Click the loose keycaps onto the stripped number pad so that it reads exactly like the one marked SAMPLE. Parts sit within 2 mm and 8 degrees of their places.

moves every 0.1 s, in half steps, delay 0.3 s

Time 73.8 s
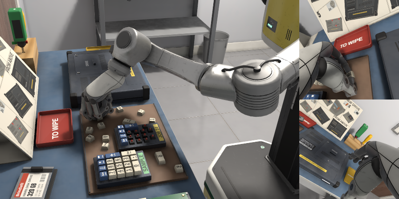C533 R503580542500600500403500477104t509490633i525612635m507613635r489613631e539542634 L470641444500600500579500561003t517463622i519435623m507453571r489455562e567595412

L533474478500560500500
L536488475502566500500e558480436
L534494476502566500500t500494498r500499500e554478444
L534498476502566500500t500494498
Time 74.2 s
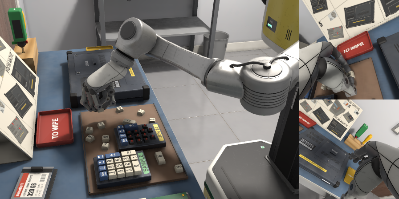C533 R503580543500600500403500477104t509490633i525612635m507613635r489613631e539542634 L472633443500600499589500546003t517463622i519435623m507452568r489454561e571591406

L534500476502566500500t500494498
L534498476502568500500t500494498
L534498476502568500500t500494498
L534498476502566500500t500494498
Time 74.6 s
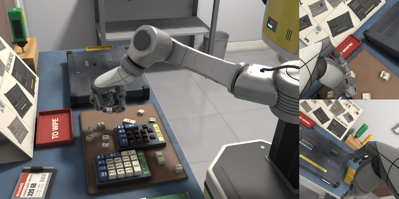C533 R503580542500600500403500477104t509490633i525612635m507613635r489613631e539542634 L479631438500600499600500499003t517463622i519435623m507452568r489453560e583587393

L534498476502566498500t500494498
L535498478502566498500t500494498
L535498480502568498500t500494498
L535498478502568498500t500494498
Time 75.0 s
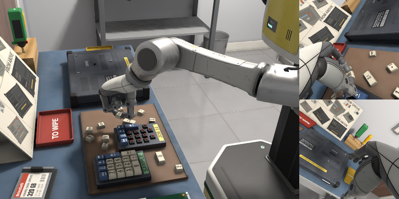C533 R503580542500600500403500477104t509490633i525612635m507613635r489613631e539542634 L487631432499600499587500451003t517463622i519435623m507452568r489453560e591582387

L533500478502564498500t500494498
L527508482502554498500t499494498
L521514488500540498500t499494498
L512510495500520498500t499494498
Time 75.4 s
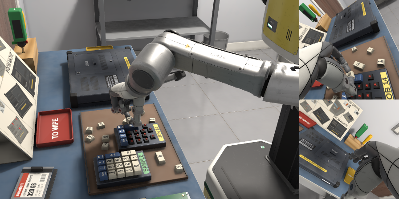C533 R503580542500600500403500477104t509490633i525612635m507613635r489613631e539542634 L494631427499600499553500415003t517463622i519435623m507452568r489453560e591581387

Lt499494498
Lt499494498
Lt499494498
Lt499494498
